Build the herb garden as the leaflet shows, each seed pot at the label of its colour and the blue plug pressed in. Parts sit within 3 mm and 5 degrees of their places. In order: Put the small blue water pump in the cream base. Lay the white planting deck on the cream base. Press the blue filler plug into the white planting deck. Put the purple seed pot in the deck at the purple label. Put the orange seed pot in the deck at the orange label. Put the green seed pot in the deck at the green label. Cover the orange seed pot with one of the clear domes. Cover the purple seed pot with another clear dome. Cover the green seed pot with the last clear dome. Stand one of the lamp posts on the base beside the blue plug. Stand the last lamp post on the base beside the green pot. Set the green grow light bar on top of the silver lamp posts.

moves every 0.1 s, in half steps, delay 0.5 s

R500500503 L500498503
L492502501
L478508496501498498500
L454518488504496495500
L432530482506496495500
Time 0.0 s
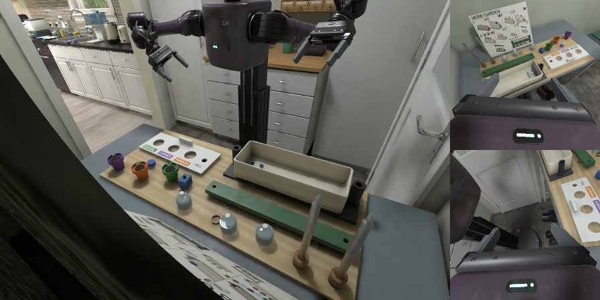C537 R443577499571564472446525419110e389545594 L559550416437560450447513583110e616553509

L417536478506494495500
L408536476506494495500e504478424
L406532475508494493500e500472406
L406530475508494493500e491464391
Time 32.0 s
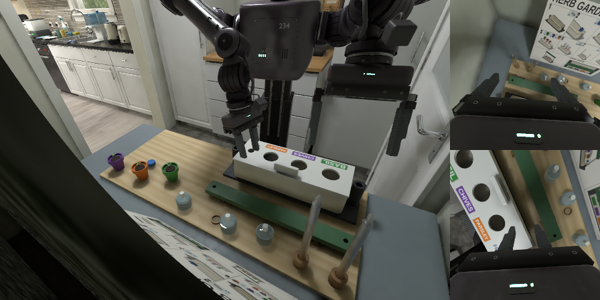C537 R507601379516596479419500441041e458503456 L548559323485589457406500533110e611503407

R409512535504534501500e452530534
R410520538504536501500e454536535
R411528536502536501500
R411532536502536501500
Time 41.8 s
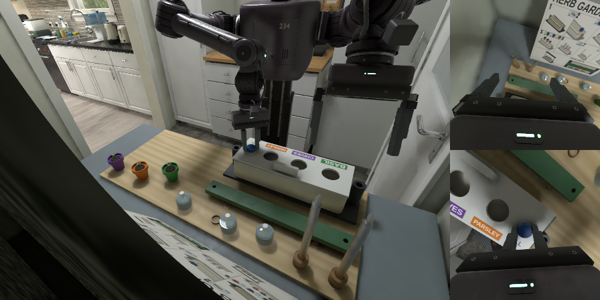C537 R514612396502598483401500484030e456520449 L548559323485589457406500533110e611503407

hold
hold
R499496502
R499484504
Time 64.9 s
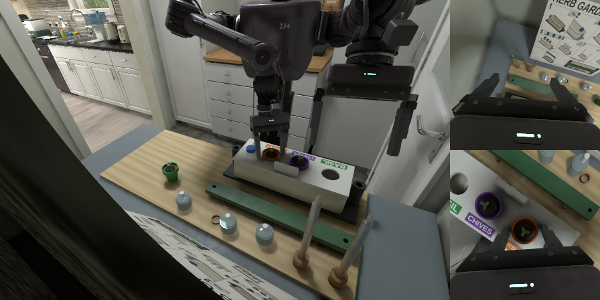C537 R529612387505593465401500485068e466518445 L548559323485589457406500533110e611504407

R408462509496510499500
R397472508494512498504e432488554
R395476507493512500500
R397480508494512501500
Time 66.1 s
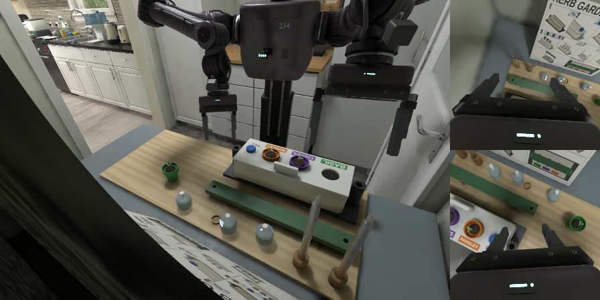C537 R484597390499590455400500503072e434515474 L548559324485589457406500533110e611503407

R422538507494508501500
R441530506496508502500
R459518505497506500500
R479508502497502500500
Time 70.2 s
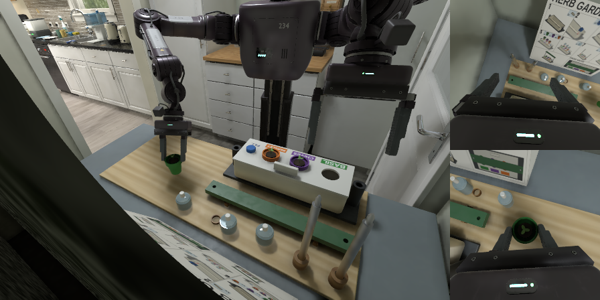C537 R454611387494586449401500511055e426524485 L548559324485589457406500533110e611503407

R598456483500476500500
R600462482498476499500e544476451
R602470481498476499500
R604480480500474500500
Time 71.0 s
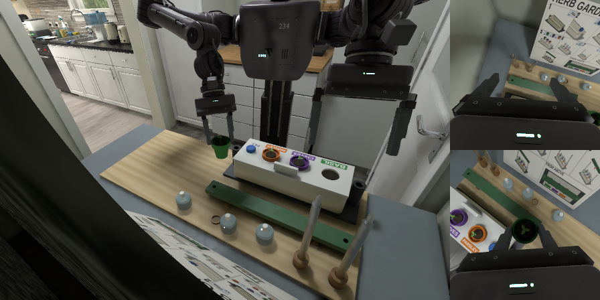C537 R493591379511586450402500479055e438513469 L548559324485589457406500533110e611503407

R606498481500474500500
R606496481500474500500
R603498482498474499500
R603500482498476499500
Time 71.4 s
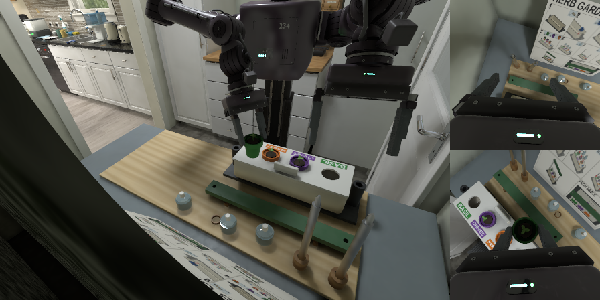C537 R520588373522586453409500458055e453512455 L548559323485589457406500533110e611503407

R602504483498476499500
R591514485498478499500
R570534490500482500500
R541542495500488500500
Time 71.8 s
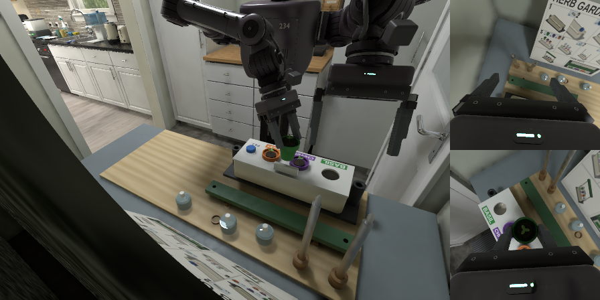C537 R543588368530586459420500440055e469512445 L549559323485589457406500533110e611503407

R516536499
R499522502
hold
hold
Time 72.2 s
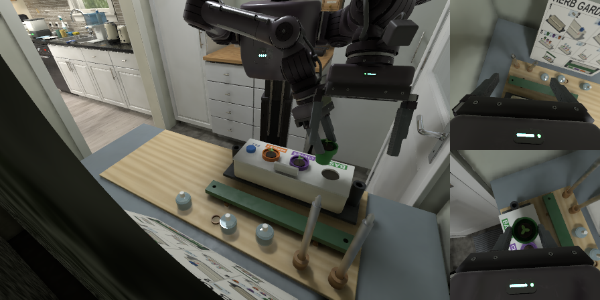C537 R565591364537586465431500427055e486516439 L549559323485589457406500533110e611503407

hold
R500498503
hold
hold
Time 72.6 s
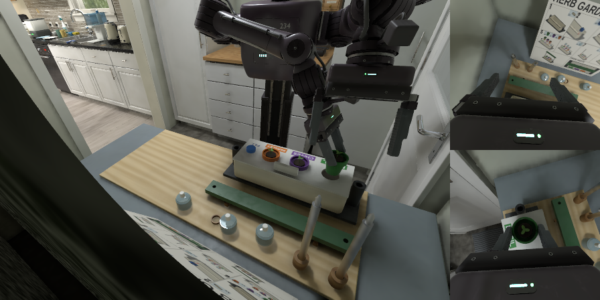C537 R568599363538586466434500425055e488520438 L548559323485589457406500533110e610503407

R494498505
hold
hold
hold
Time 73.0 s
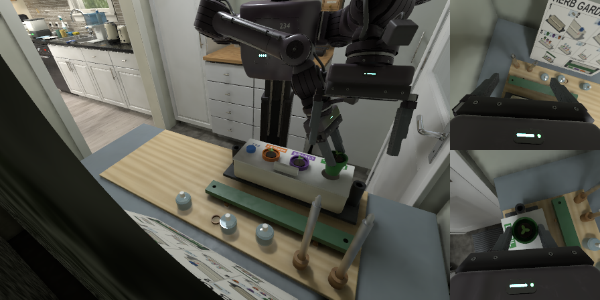C537 R568598363538586466434500425055e488520438 L549559323485589457406500533110e611503407

R500508503
R500520503
R499528504
R498532503
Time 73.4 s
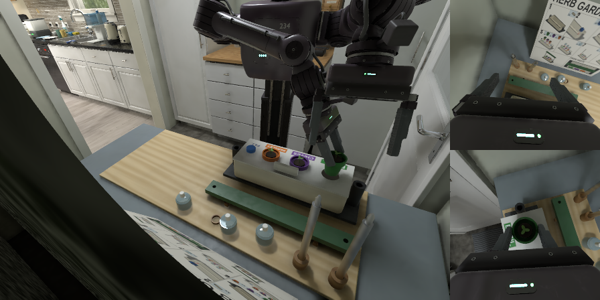C537 R568599364538586466434500425055e488520438 L548559323485589457406500533110e610503407

R498532503
R499530504
R499526504
R498520503
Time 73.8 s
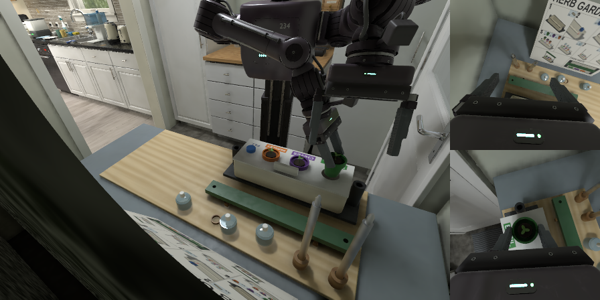C537 R568601363538586466434500425055e488522438 L549559323485589457406500533110e611503407

R498512503
hold
hold
R499500504500500500513
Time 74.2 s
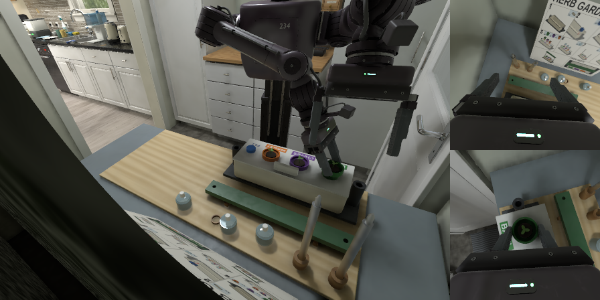C537 R568608364539586466434500425055e489525437 L548559323485589457406500533110e610503407

hold
hold
hold
hold
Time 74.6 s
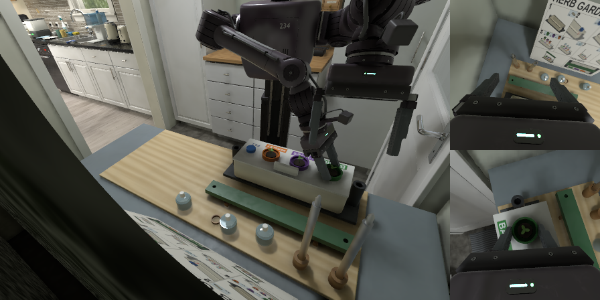C537 R568611364539586466434500425055e489527437 L548559324485589457406500533110e611503407

hold
R498488503
R494472505
R476460502500504500493
R451456496500510500500
R425460484502518501483
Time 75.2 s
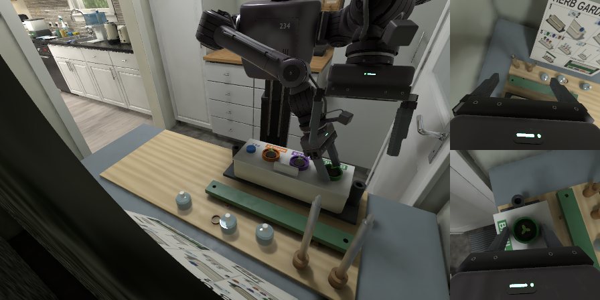C537 R568611364538586466434500425068e489527437 L549559323485589457406500533110e610503407

R406474475502524501500e466482509
R398484469502528501490
R397490468502528501500
R397496468503528502494
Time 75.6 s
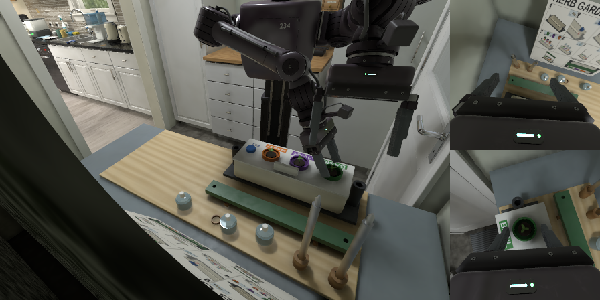C537 R565605364538586465432500426068e484523438 L549559323485589457406500533110e610503407

R395504470503528502500
R397514471502528501500
R398524469502528501500
R400532471502526501500
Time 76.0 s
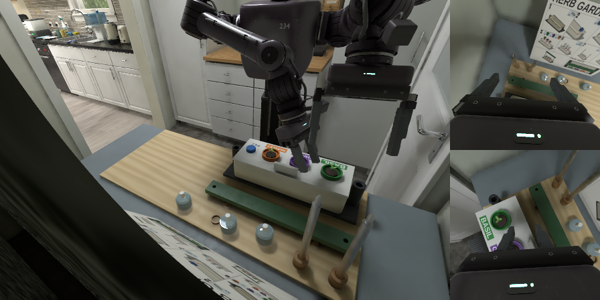C537 R544600357530587460420500440042e475519441 L548559323485589457406500533110e610503407

R401536472502526501500
R410536473502524501497
R421532479502522501500
R438524484502518501497
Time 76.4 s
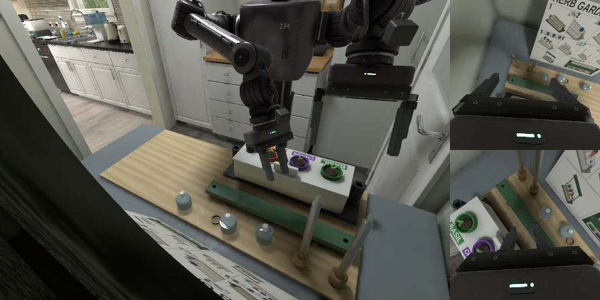C537 R522602350520588456409500459036e469522442 L549559323485589457406500533110e611503407

R456516489500512500500
R475510497500506500497
hold
R499498504
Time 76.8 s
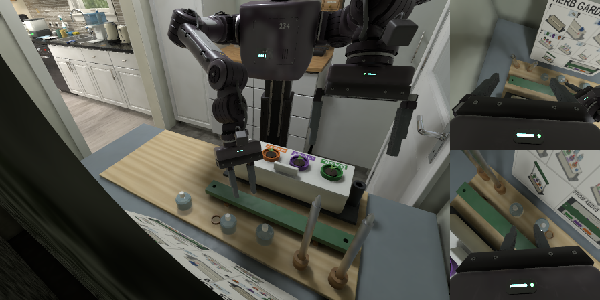C537 R503609344512589455403500475036e467526442 L548559323485589457406500533110e611503407

hold
hold
hold
hold
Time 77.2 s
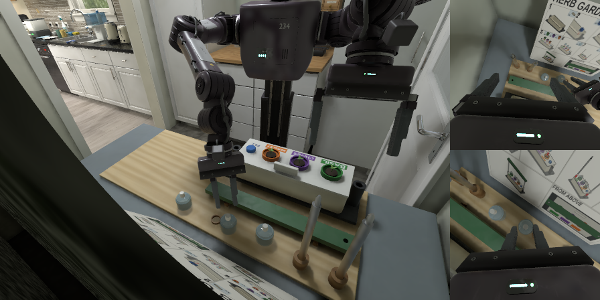C537 R493614340508589455401501484033e467530442 L548559323485589457406500533110e611503407

R500510503
R502522501499500502500
R501534498
R501538496
R502532497
R501520498
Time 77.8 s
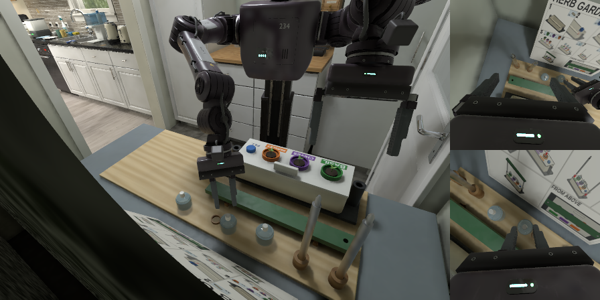C537 R493614340507589455401500484033e467530441 L548559323485589457406500533110e611503407

R499510502
hold
hold
R499496504500500500479
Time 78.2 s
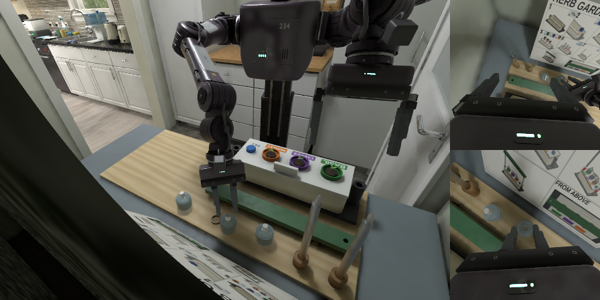C537 R493621339507589455401500484033e470534440 L548559323485589457406500533110e611503407

hold
hold
hold
hold
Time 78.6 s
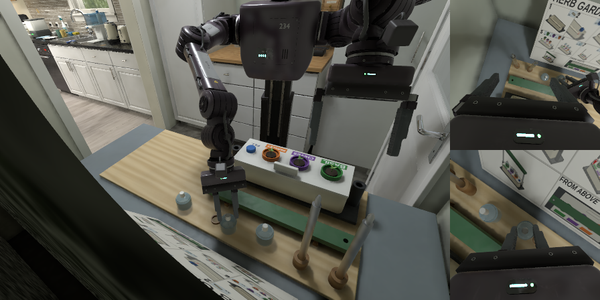C537 R494624338507589455401500484033e471537440 L548559324485589457406500533110e611503407

hold
R499496504
R499482504
R500466507
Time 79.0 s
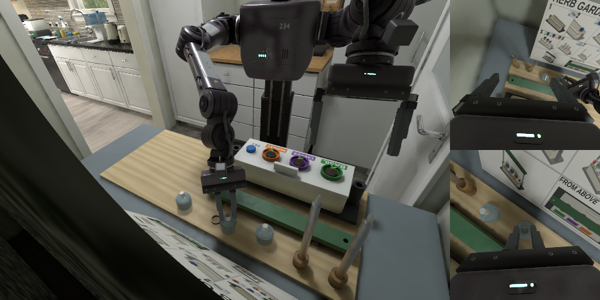C537 R494624338507589455401500484013e471537440 L548559323485589457406500533110e611503407

R507448518
R518436533
R531426548
R539426561e475444521
R542428564
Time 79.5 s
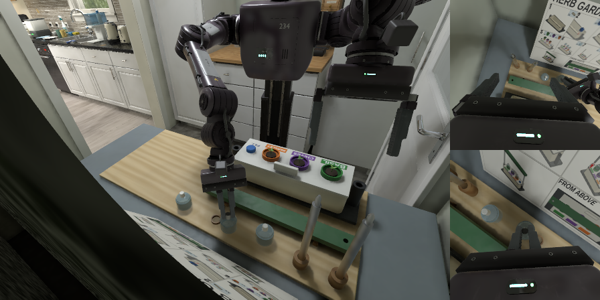C537 R494620338507589455401500484013e471534440 L548559323485589457406500533110e611503407

R542430564
R546438566
R549446571
R554458578
